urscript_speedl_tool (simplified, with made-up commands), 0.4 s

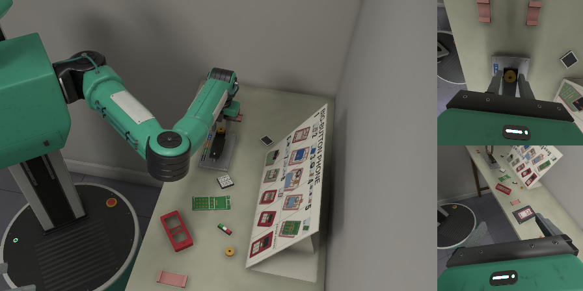R -400 829 365, 64 61 47, 75 -37 -55, 110. L 13 1065 994, -1 100 -1, 95 0 -33, 37. Base. Camera 1126, 0 76 65, 100 0 0

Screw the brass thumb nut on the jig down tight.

right: speedl(in_tool([0.000, 0.000, 0.000, 0.00, 0.00, 0.00]), a=5)
right: rq_move(0)
left: speedl(in_tool([0.000, 0.000, -0.001, 0.01, -0.01, -1.94]), a=5)
left: rq_move(170)
set_base([0.000, 0.000, 0.000])
